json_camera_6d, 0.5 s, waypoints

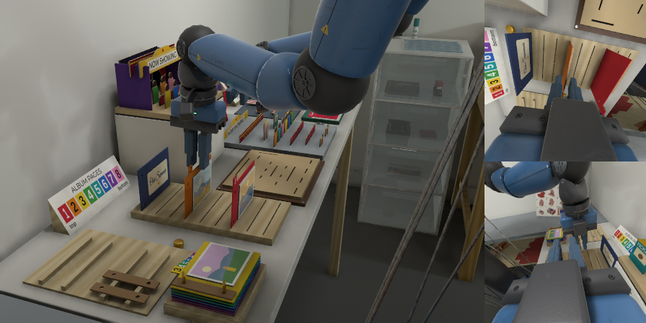R -11 -135 984, -31 52 -79, -95 -15 28, 18. L -87 -2 945, -5 90 43, 94 18 -28, 16. Base. Camera 509, 0 -91 -42
{"right": {"position": [-0.011, -0.135, 0.984], "rotation": [-0.028, -0.841, -0.541, -0.949, -0.147, 0.277], "gripper": 0.018}, "left": {"position": [-0.087, -0.002, 0.945], "rotation": [0.333, -0.389, 0.859, 0.942, 0.182, -0.283], "gripper": 0.016}, "base": [0.000, 0.000, 0.000]}

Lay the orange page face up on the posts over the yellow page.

{"right": {"position": [-0.011, -0.136, 0.984], "rotation": [-0.020, -0.836, -0.548, -0.949, -0.156, 0.273], "gripper": 0.018}, "left": {"position": [-0.088, 0.018, 0.952], "rotation": [0.333, -0.394, 0.857, 0.941, 0.192, -0.278], "gripper": 0.016}, "base": [0.000, 0.000, 0.000]}
